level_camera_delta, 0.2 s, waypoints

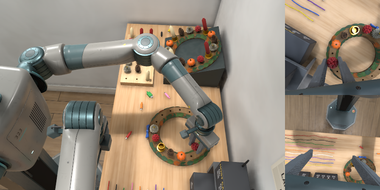R -130 714 259, 0 100 0, 14 0 99, 128. L 214 957 404, 0 100 0, -57 0 82, 35. Base. Camera 1091, 0 82 57, 100 1 0

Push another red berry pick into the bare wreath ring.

R500500500 L500518500500500500494 B500500500
